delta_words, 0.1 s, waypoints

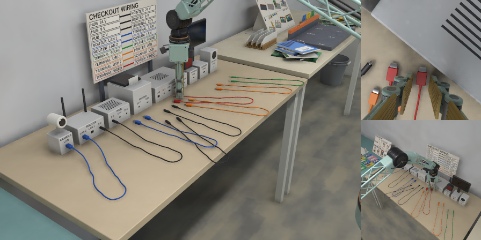R -7 739 1676, 0 100 0, 9 0 100, 34. Base. Camera 1567, 0 47 88, 100 1 0

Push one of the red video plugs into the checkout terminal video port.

R down 3 tipaway 0 B500500500
